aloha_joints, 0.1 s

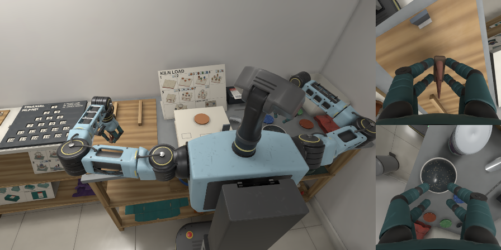R joints 66 79 -57 110 89 -101 -3, 421 -374 191, 0 0 -100, 84 54 0, 32, tips 19 -24 131, 19 24 131, -19 24 131, -19 -24 131. L joints 100 86 -107 94 -90 83 74, 422 496 117, 0 1 -100, 40 92 1, 17, tips 19 19 130, 19 -14 130, -19 -16 131, -19 17 131. Torso joints 735. Base. Camera -298 210 918, 69 -9 -72, -11 -99 2
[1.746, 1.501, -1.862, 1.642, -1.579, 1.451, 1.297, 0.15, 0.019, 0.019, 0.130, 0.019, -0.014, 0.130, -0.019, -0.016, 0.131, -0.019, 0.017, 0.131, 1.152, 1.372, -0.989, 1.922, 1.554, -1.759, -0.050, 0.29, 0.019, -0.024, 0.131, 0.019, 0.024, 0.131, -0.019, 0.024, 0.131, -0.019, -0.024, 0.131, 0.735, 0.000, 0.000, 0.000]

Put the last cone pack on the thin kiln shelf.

[1.744, 1.479, -1.824, 1.829, -1.576, 1.487, 1.339, 0.02, 0.019, 0.012, 0.128, 0.019, -0.003, 0.126, -0.019, -0.002, 0.126, -0.019, 0.003, 0.126, 1.151, 1.373, -0.989, 1.923, 1.555, -1.757, -0.050, 0.29, 0.019, -0.025, 0.131, 0.019, 0.024, 0.131, -0.019, 0.024, 0.131, -0.019, -0.025, 0.131, 0.735, 0.000, 0.000, 0.000]
